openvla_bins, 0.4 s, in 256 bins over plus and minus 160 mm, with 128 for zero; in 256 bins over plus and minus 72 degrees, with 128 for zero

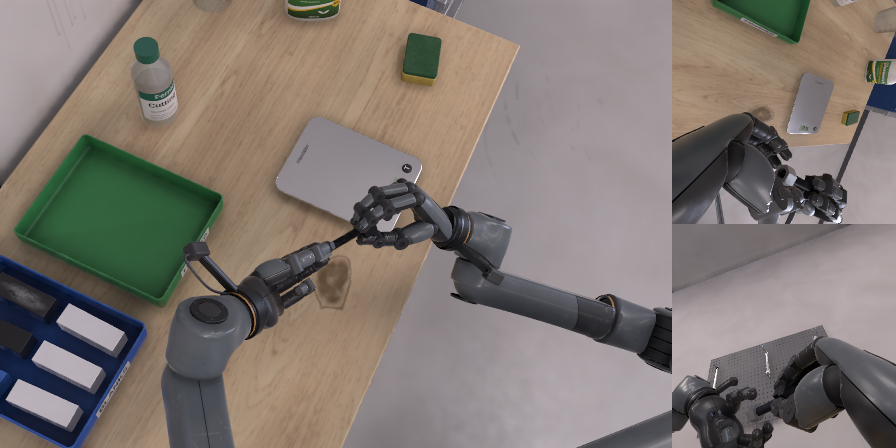R 41 9 1082, -90 34 -27, -14 -82 -55, 7, tips 17 37 123, 25 61 124, 6 61 124, -14 43 57. L -23 39 1062, 83 -47 30, 24 -18 -95, 36, tips 17 -21 124, 26 -73 125, 6 -73 125, -13 -40 66. Camera 1223, 8 -44 -89

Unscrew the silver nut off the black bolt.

128 128 128 129 127 128 1 128 128 128 128 128 128 128 128 128 128 128 128 128 128 128 127 128 128 89 128 126 128 128 130 128 128 131 128 128 128 128
